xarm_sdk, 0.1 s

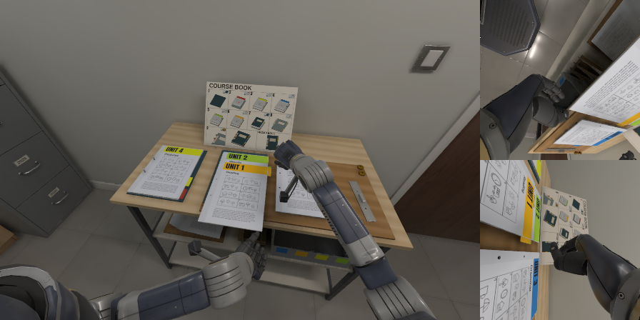R 679 -59 120, 71 -26 -66, 52 82 24, 0, tips 51 70 101, 21 68 125, 4 67 125, -13 65 122, -27 67 109. L 388 23 34, 91 -32 -27, 26 -8 96, 26, tips 15 -26 124, 21 -67 126, 4 -67 125, -13 -68 122, -28 -70 110. Base. Camera 116 16 594, 73 14 -66, 19 -98 0
right.set_servo_cartesian([678.9, -59.3, 120.1, 160.2, 45.9, 133.3])
right.set_gripper_position(0)
right.move_thumb(50.9, 70.3, 100.8)
right.move_index(21.0, 67.6, 125.3)
right.move_middle(4.4, 67.2, 125.3)
right.move_ring(-12.9, 64.9, 121.8)
right.move_little(-27.3, 67.4, 109.5)
left.set_servo_cartesian([388.1, 22.8, 34.0, 105.7, 0.4, 70.7])
left.set_gripper_position(230)
left.move_thumb(15.2, -26.0, 123.9)
left.move_index(21.2, -67.2, 125.5)
left.move_middle(4.2, -67.0, 125.1)
left.move_ring(-12.5, -67.8, 121.8)
left.move_little(-28.0, -70.2, 109.5)
base.move(0.0, 0.0, 0.0)

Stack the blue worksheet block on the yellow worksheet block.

right.set_servo_cartesian([717.6, -78.6, 109.2, 150.4, 33.9, 116.9])
right.move_thumb(53.9, 70.3, 99.8)
right.move_index(21.0, 67.5, 125.3)
right.move_middle(4.3, 67.1, 125.3)
right.move_little(-27.5, 66.8, 109.4)
left.set_servo_cartesian([388.4, 0.4, 32.6, 105.4, 0.1, 71.2])
left.set_gripper_position(232)
left.move_thumb(15.3, -25.8, 124.0)
left.move_index(21.2, -68.0, 125.2)
left.move_middle(4.2, -67.1, 125.1)
left.move_ring(-12.6, -67.4, 121.8)
left.move_little(-28.0, -70.0, 109.5)
